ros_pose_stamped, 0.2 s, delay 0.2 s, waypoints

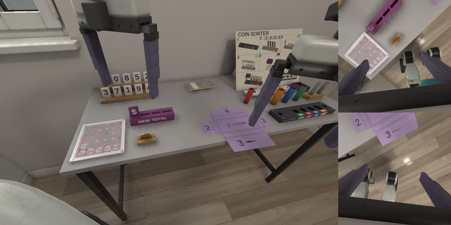R 425 -118 186, 0 0 -100, 0 -100 0, 128. L 368 242 233, 0 0 -100, 0 -100 0, 128. Base. Camera 147 35 394, 69 31 -65, 41 -91 0
right_pose: {position: {x: 0.4249, y: -0.1179, z: 0.1861}, orientation: {x: -1.000, y: 0.000, z: 0.000, w: 0.000}}
right_gripper: {position: 0.1280}
left_pose: {position: {x: 0.3683, y: 0.2415, z: 0.2331}, orientation: {x: 1.000, y: 0.000, z: 0.000, w: 0.001}}
left_gripper: {position: 0.1280}
base: {forward: 0.0000, left: 0.0000, turn_left: 0.000}

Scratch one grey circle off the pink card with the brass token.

right_pose: {position: {x: 0.4250, y: -0.1181, z: 0.1861}, orientation: {x: -1.000, y: 0.000, z: 0.000, w: 0.000}}
left_pose: {position: {x: 0.3717, y: 0.2401, z: 0.2069}, orientation: {x: 0.997, y: -0.080, z: 0.001, w: 0.000}}
left_gripper: {position: 0.1010}
